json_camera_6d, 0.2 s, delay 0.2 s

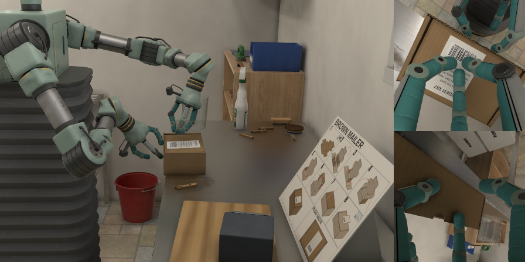R -147 72 1640, 55 60 58, -46 -36 81, 60, tips 0 -38 147, 33 19 147, -33 19 147. L -65 -5 1600, -36 93 6, -85 -35 38, 8, tips 0 12 146, 10 -6 146, -10 -6 147. Base. Camera 1487, 2 -95 -30
{"right": {"position": [-0.147, 0.072, 1.640], "rotation": [-0.694, 0.717, -0.073, -0.460, -0.363, 0.810], "gripper": 0.060, "thumb": [0.000, -0.038, 0.147], "index": [0.033, 0.019, 0.147], "middle": [-0.033, 0.019, 0.147]}, "left": {"position": [-0.065, -0.005, 1.600], "rotation": [-0.379, -0.088, -0.921, -0.853, -0.353, 0.385], "gripper": 0.008, "thumb": [0.000, 0.012, 0.146], "index": [0.010, -0.006, 0.146], "middle": [-0.010, -0.006, 0.147]}, "base": [0.000, 0.000, 0.000]}

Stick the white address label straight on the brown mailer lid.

{"right": {"position": [-0.108, 0.072, 1.641], "rotation": [-0.694, 0.716, -0.072, -0.460, -0.365, 0.809], "gripper": 0.060, "thumb": [0.000, -0.038, 0.147], "index": [0.033, 0.019, 0.147], "middle": [-0.033, 0.019, 0.147]}, "left": {"position": [-0.056, -0.001, 1.599], "rotation": [-0.379, -0.087, -0.921, -0.853, -0.353, 0.385], "gripper": 0.009, "thumb": [0.000, 0.012, 0.147], "index": [0.010, -0.007, 0.147], "middle": [-0.011, -0.006, 0.146]}, "base": [0.000, 0.000, 0.000]}
